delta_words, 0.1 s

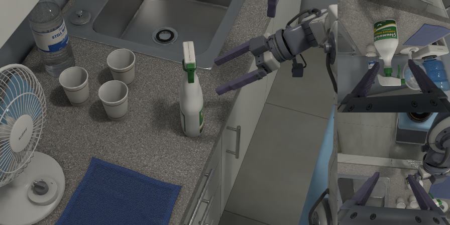R 191 845 989, 0 100 0, -38 0 -93, 80. L 59 955 866, -84 55 1, -2 -1 -100, 80. Camera 2072, -5 78 62, 100 6 0

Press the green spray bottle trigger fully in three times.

R right 0 L left 3 down 5 away 12 tipaway 1 ccw 1 tipleft 3
